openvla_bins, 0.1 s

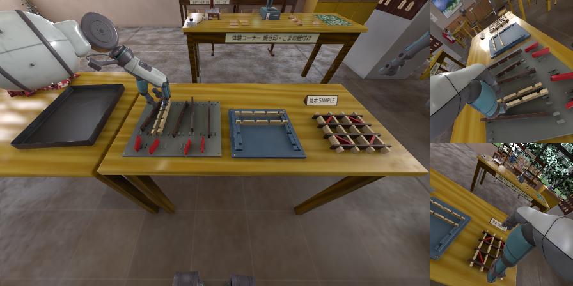R 465 -143 340, 0 61 79, 4 -79 61, 119, tips 21 -14 152, 30 130 154, 6 130 155. L -228 -159 582, -9 61 79, -99 5 -16, 3, tips 21 -41 153, 24 -75 155, 8 -54 93. Base. Head 3 52. Camera 422, 0 -61 -79

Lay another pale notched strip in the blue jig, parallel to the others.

128 128 128 128 128 128 255 128 128 128 128 128 128 128 128 128 128 128 128 128 128 128 7 128 128 128 128 128 128 128 128 128 128 128 128 128 128
